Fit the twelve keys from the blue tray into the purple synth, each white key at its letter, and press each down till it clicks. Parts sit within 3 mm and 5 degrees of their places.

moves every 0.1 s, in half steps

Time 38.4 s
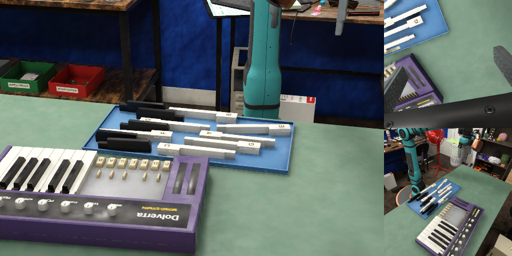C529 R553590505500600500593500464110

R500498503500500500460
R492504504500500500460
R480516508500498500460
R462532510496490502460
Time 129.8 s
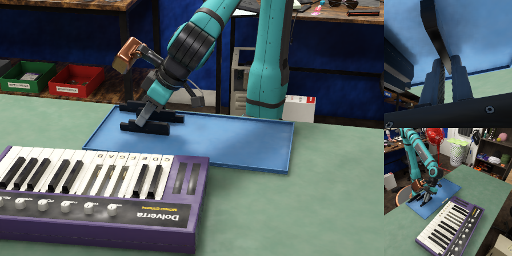C529 R468658543448584513476500403010

R499474484500496500500
R495464465500484500500
R492460445500468500500
R489460424500446500500
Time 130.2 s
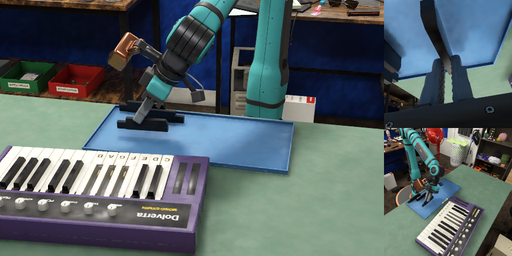C529 R467653537447585508486501401010

R490462410499430502500
R490462398497418500500
R491466391497412500500
R490468388497410500500
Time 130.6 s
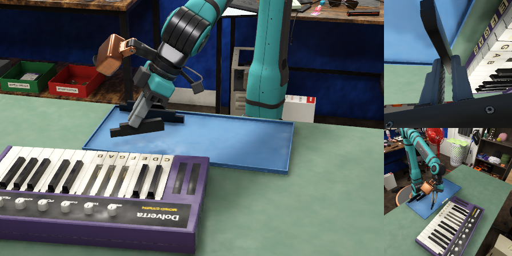C529 R465648521449585485530501405010

R491472387497410500500
R493474388497410500500
R494478386497408500500
R494480389497408500500
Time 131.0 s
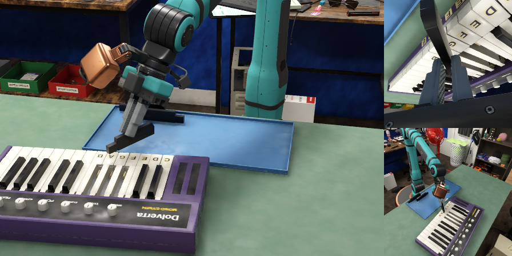C529 R464644502463585463573501431010

R496482390496410499500
R496486397496414499500
R496490404496422499500
R497496413496438499500
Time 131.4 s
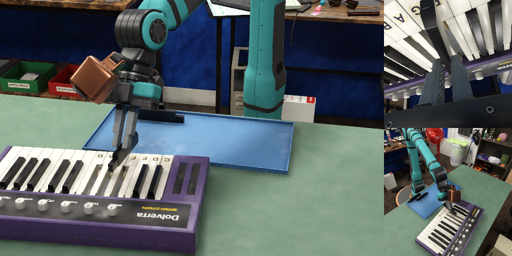C529 R463643486484585449596501471010

R498502423497454500500
R497510437497474500500
R498514454498486499500
R498512474
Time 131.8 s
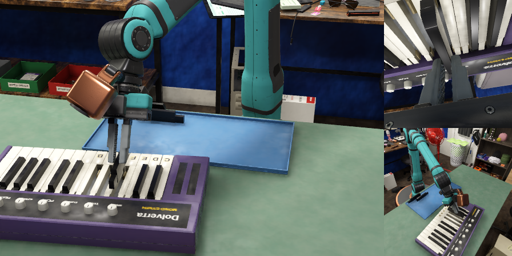C529 R463645475493584447599500487010

hold
R501500498
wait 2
R501506498500502500500
R501512496497504500500
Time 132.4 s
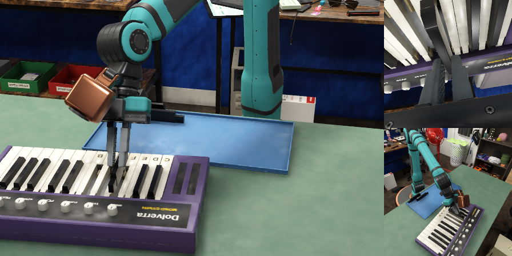C529 R462646474493584446599500487010

R501518496
R501520496
R501520498
R502522501
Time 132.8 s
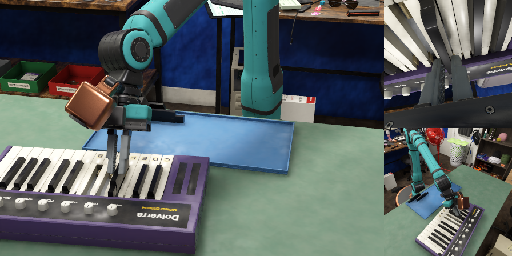C529 R462649474492583445599500485010

R502522501
R500524500
R502522501
R500524500
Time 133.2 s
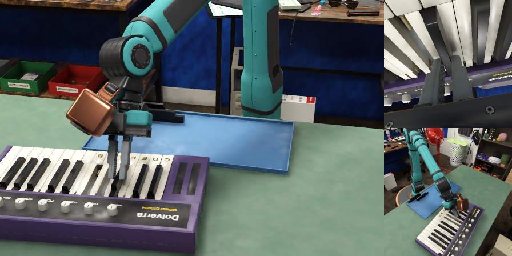C529 R462652474492583445599500485010

R500522497
R500524497
hold
R501518498
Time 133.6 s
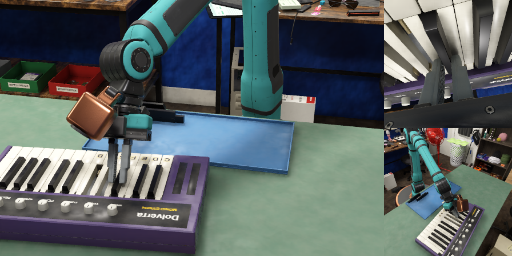C529 R462654474492583445599500486010

R502504501503500500500
R502496501504500498500
R502494501
R502494501503500500500
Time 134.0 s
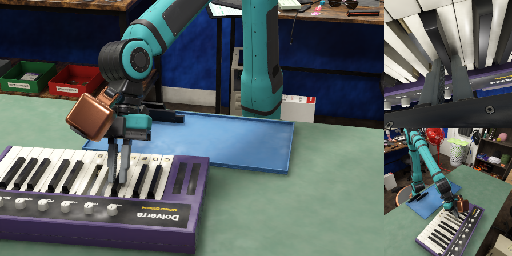C529 R462654474493584447599499485010

hold
hold
hold
R502494501500500500510
R502494501500500500506
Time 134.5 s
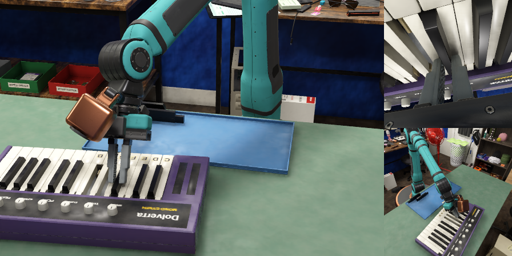C529 R462654474493584447599500485015

hold
hold
R500496503
R502488514
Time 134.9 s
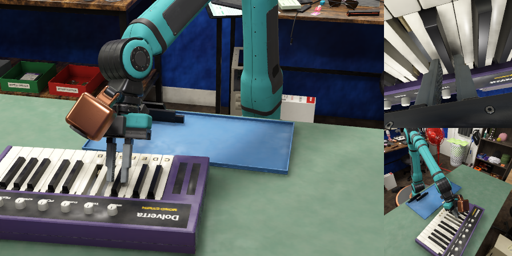C529 R462654474493584447599500485016

R502478528500498500500
R506470555500486500500
R507470578500470500500
R510476602502450501500
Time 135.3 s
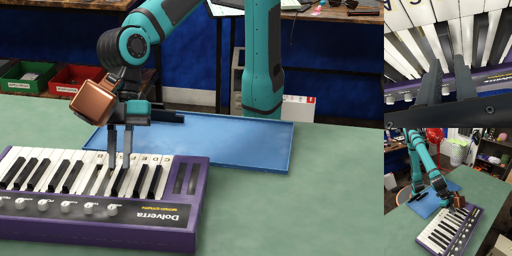C529 R463650483497584447600500495016

R513480618503434500505
R513486631504424501500
R513488638504420501500
R513492643504418501500
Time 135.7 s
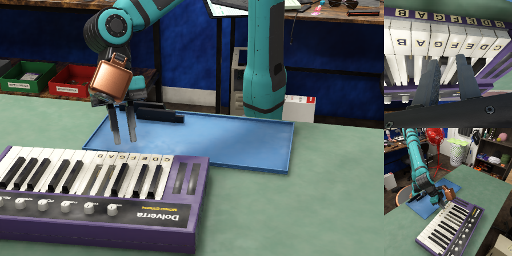C529 R465647503518585451594501535021

R514496644504418501500
R515500647504418501500
R515502647504418501500
R514504648504418501500
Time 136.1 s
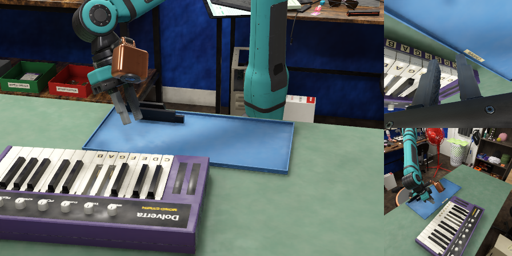C529 R466648526536586465569501573021

R513508646505418503500
R514510637505424503500
R515512625503432502500
R516514606504448501500
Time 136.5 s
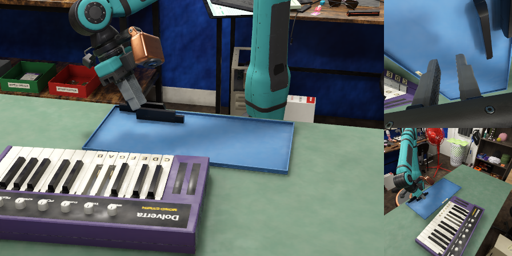C529 R468649548545587482534502594021

R516514589504466501500
R516516565504482501500
R517518546
R513514526
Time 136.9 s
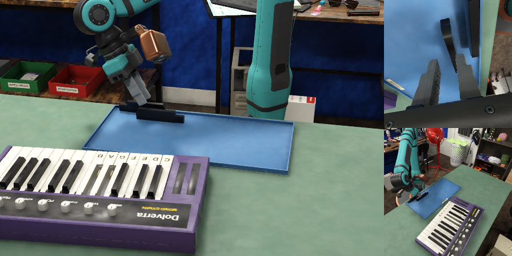C529 R471652558546588488523501597021

hold
hold
hold
hold
R517502497
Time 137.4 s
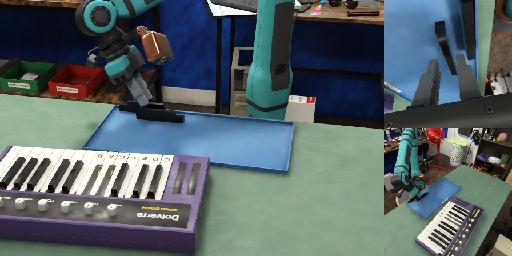C529 R471653559546588489523500597021

R533506494500498500500
R551512489
R557516488
R546518490
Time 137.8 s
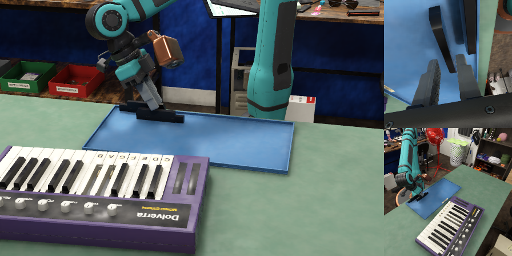C529 R478655557547588489522500597021

R531518495
R517516497
R510512500
R507508500
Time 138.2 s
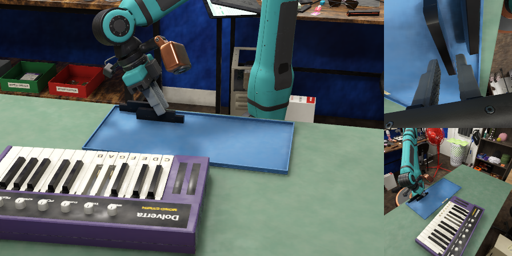C529 R481658557547588489522500597021

R504504501500500500479
hold
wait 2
R502496501
R499486494
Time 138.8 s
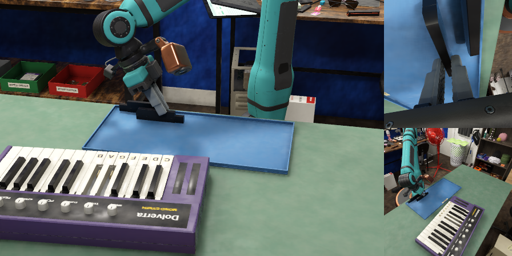C529 R482659557547588489522500597010

R497476483500502500500
R490466462500512500500
R483462440500524500500
R476460412500544500500
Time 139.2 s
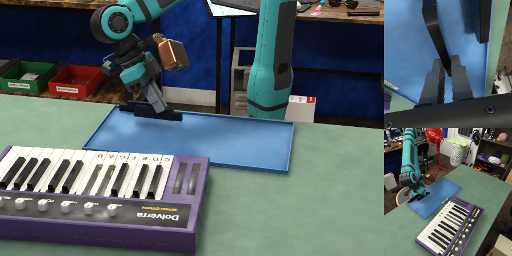C529 R480655552546588488527499596010

R469458391497560500500
R463460374497572500500
R460464365497580500500
R458468361497582500500
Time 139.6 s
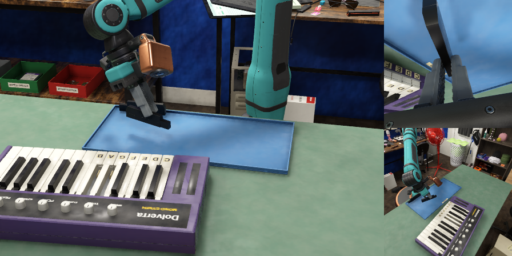C529 R475649533539588473559499581010

R456470360497584500500
R455472362496584502500
R453476360496584502500
R454480363496584502500
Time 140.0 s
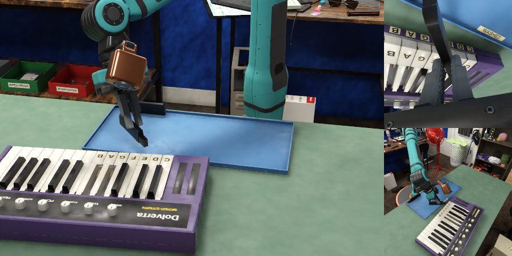C529 R467645510522588458589499545010

R456484364496582502500
R457488373496578502500
R462492383498570503500
R468498399498554503500
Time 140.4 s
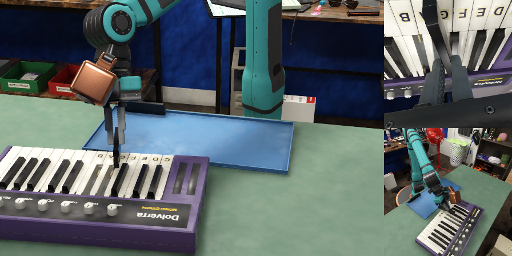C529 R461643491505588453600499508010

R473502416499536502500
R481508436497520500500
R488512455
R494510474
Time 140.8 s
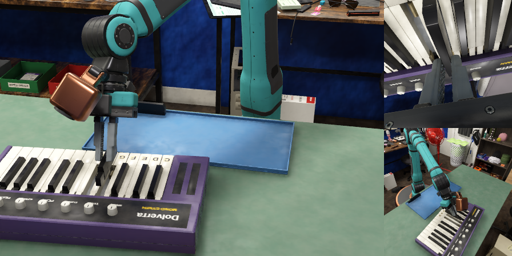C529 R456644477494588452599500487010

hold
hold
hold
hold
R500502497
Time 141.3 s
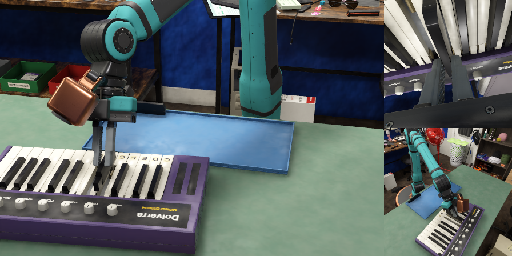C529 R456645475494588452599500487010

R499506494500498500500
R500512493
R501516496
R502518497
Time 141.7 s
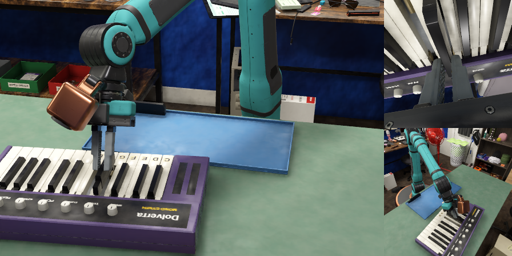C529 R456647475494588452599500488010

R501522496
R501524496
R501526496
R499526494
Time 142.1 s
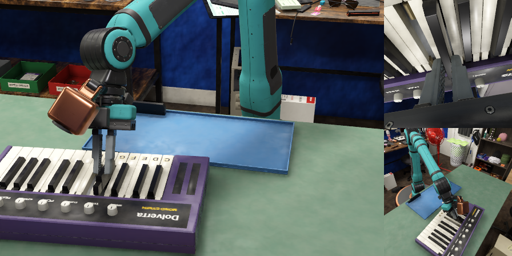C529 R456649475494588452599500488010

R500528493
R500530493
R500532493
hold
hold
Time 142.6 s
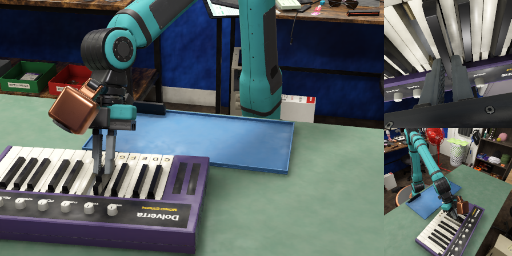C529 R456649475494587451599500488010

R500528493
R501514496
R501506496
R501500496
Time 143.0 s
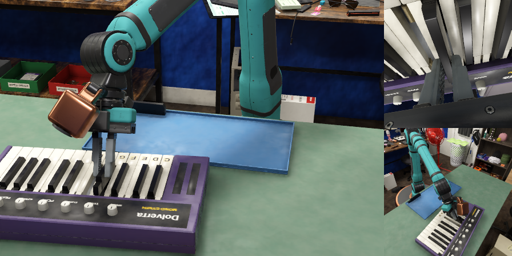C529 R455651475494587452599500488011

R501492496
R501484496
R502478497
R503474500
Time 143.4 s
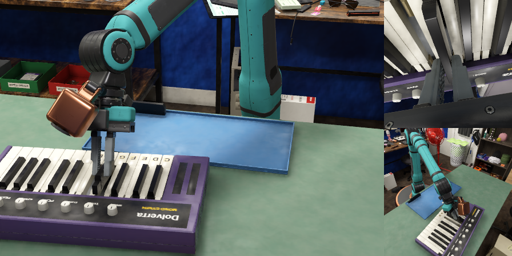C529 R455649474494588452599500488011

R503474502
R502478504
hold
R502492501
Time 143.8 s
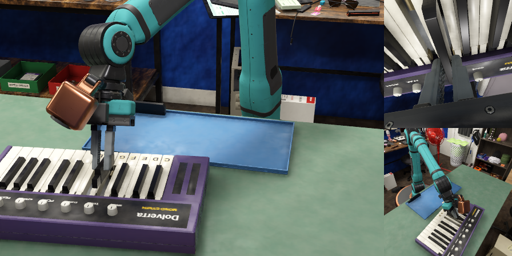C529 R455646474494588452599500488011

hold
hold
hold
R502500504510500500500
R503502507518500498500
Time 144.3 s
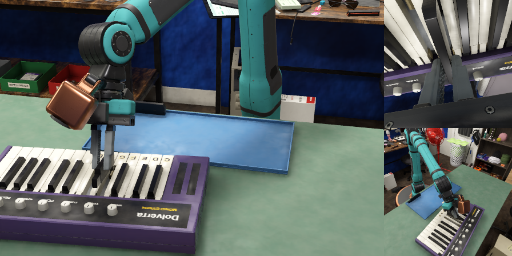C529 R455646474494588453599500488011

R503504507527500497500
R504504505527500497500
R502502504521500498500
hold
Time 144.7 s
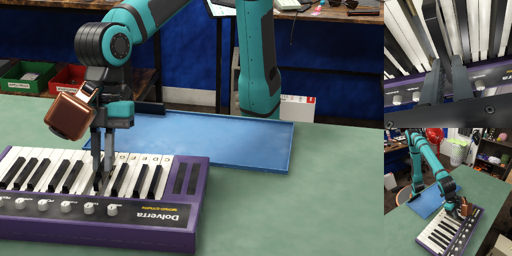C529 R456647475496594465599500488011

R502498504
hold
hold
hold
R500506500499500502500
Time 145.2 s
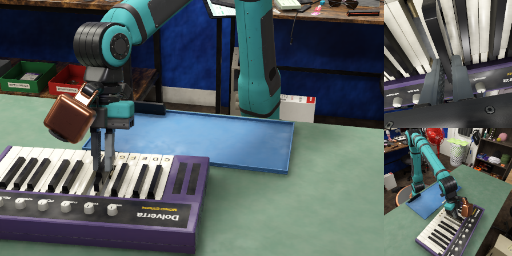C529 R456648475496594467599500488011

R501512498
R501520498
R502520497
R501522498
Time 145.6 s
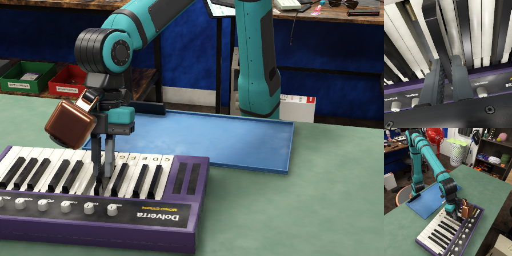C529 R456650474496594467599500488011

R502522501
R502520501
R500514503
R502506501
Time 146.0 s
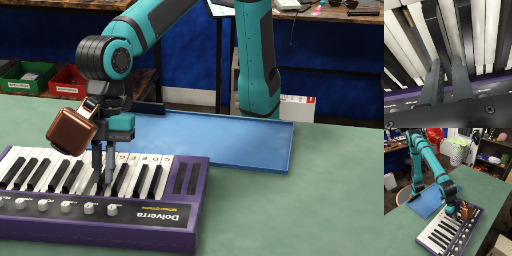C529 R456654474496594467599500488011

R502504501
hold
hold
R502500501500500500510
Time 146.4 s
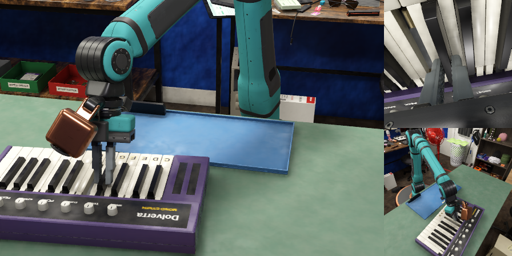C529 R456654474496594467599500488011

R502500501499500502505
hold
hold
R502490504
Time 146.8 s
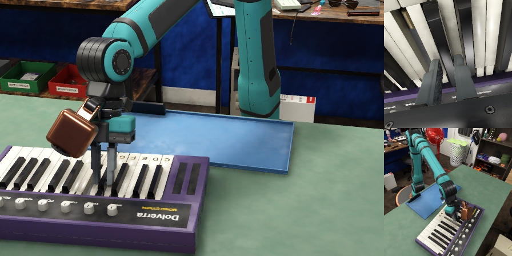C529 R456655474495594467599501488016

R503482507500502500500
R503480507500502500484
R503484507
hold
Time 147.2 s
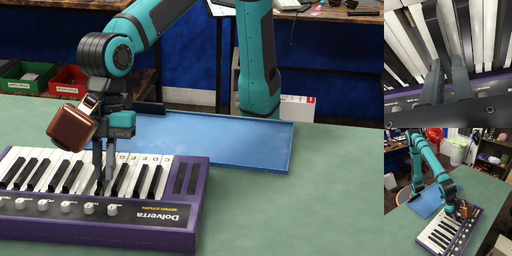C529 R456652475495594467599501487011

hold
R500498503498500499500
R500502503497500500500
R500510503497500500500
R503518502497500500500
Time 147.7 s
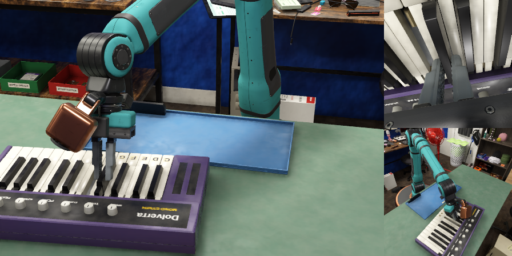C529 R456653475495594465599501487011

R503520502
R502516504
R501512506
hold
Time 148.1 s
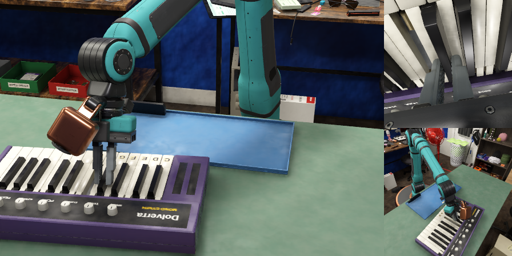C529 R456655475495593464599501487011

R503504507
R503496507506500499500
R503492507
hold
R503492507
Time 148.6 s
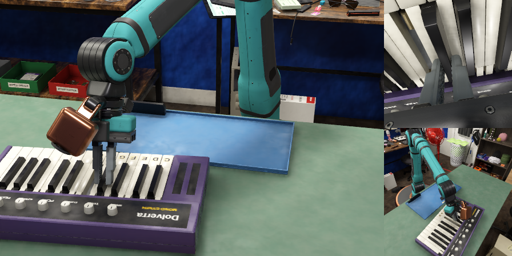C529 R456655474495593465599500487011

hold
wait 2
R501502506
R501504506
hold
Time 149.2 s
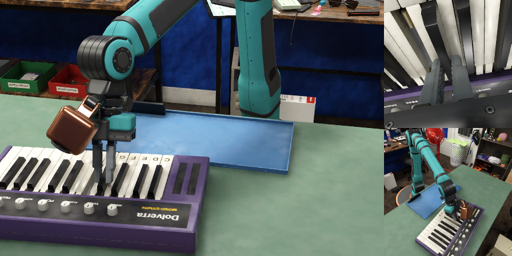C529 R456654475495594465599500487011

R503504507502500501510
R503502507502500501505
hold
R502498501
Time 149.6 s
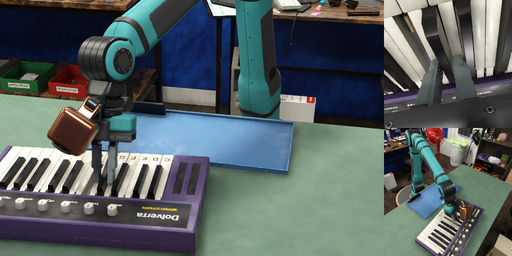C529 R456655475495594466599501487016

R500498500498500499500
R502494501493500500500
R502488504484500501500
R502482504479500502500
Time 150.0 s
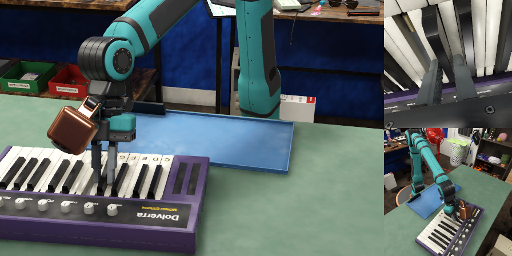C529 R456654475495593463599500487016

R501480506478500504500
R502486504483500503500
hold
hold
